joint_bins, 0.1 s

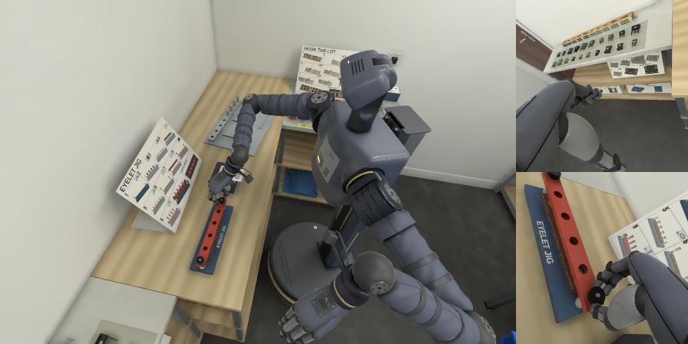R joints 67 42 -86 117 38 -66 60, 498 -82 81, 0 0 -100, 92 39 0, 18, tips 13 30 124, 24 65 125, 6 62 124, -10 43 56, -22 42 51. L joints 126 111 -89 136 -98 94 -144, 328 442 316, 0 0 -100, -97 -26 0, 96, tips 15 12 123, 21 -106 124, 4 -106 125, -13 -107 122, -28 -104 102. Torso joints 697. Base. Camera 475 560 990, -13 -64 -76, -98 17 2

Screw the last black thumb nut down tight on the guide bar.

126 125 129 129 123 118 140 7 128 128 128 128 128 128 128 128 128 128 128 128 128 128 128 128 128 128 128 128 128 128 255 128 128 128 128 128 128 128 128 128 128 128 128 128 128 128 128 128 128 128
